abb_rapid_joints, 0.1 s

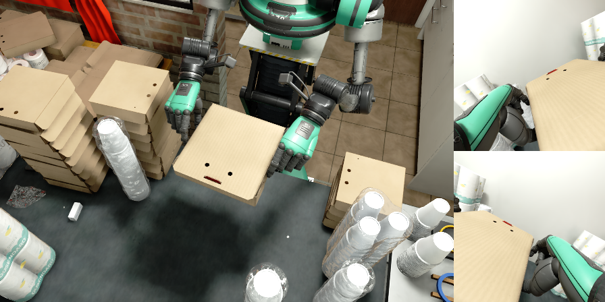R joints 28 3 -16 117 3 -81 24, 550 -82 456, 39 23 -89, 92 -2 39, 33, tips 15 14 124, 14 79 125, 6 44 74, -10 40 66, -21 39 59. L joints 28 15 -10 116 20 -77 21, 557 143 454, 37 -26 -89, -92 3 -39, 33, tips 15 -14 124, 15 -80 126, 6 -44 74, -10 -40 66, -22 -39 60. Torso joints 447. Base. Camera 1011 218 1192, -51 -22 -83, -38 93 -2
T_ROB_R: MoveAbsJ [27.7,3.2,-16.0,116.5,3.1,-80.9,23.6], vmax, fine, tool0;
T_ROB_R: g_MoveTo 32.9;
T_ROB_R: Set_thumb [14.8,13.7,124.4];
T_ROB_R: Set_index [14.5,79.5,125.2];
T_ROB_R: Set_middle [6.3,43.7,74.1];
T_ROB_R: Set_ring [-9.9,40.2,65.9];
T_ROB_R: Set_little [-21.4,39.5,59.3];
T_ROB_L: MoveAbsJ [28.0,15.5,-10.0,115.8,20.3,-77.5,21.0], vmax, fine, tool0;
T_ROB_L: g_MoveTo 32.7;
T_ROB_L: Set_thumb [15.1,-14.1,123.9];
T_ROB_L: Set_index [15.0,-79.9,125.7];
T_ROB_L: Set_middle [6.3,-43.7,74.4];
T_ROB_L: Set_ring [-9.7,-40.2,66.1];
T_ROB_L: Set_little [-21.5,-38.9,59.8];
Set_torso [446.7];
Set_base [0.0,0.0,0.0];

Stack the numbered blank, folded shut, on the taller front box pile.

T_ROB_R: MoveAbsJ [27.7,3.0,-16.2,116.5,2.9,-80.9,23.8], vmax, fine, tool0;
T_ROB_R: g_MoveTo 32.8;
T_ROB_R: Set_thumb [19.4,13.5,124.4];
T_ROB_R: Set_index [14.8,78.9,125.2];
T_ROB_R: Set_middle [6.3,43.4,74.6];
T_ROB_R: Set_ring [-9.9,40.2,65.7];
T_ROB_R: Set_little [-21.1,39.5,59.3];
T_ROB_L: MoveAbsJ [28.0,15.3,-10.2,115.8,20.1,-77.4,21.5], vmax, fine, tool0;
T_ROB_L: g_MoveTo 31.4;
T_ROB_L: Set_thumb [22.0,-15.5,123.9];
T_ROB_L: Set_index [15.1,-80.4,125.6];
T_ROB_L: Set_middle [6.3,-43.7,74.0];
T_ROB_L: Set_ring [-9.8,-39.6,66.2];
T_ROB_L: Set_little [-21.0,-38.9,60.0];
Set_torso [444.8];
Set_base [-0.2,0.0,0.0];
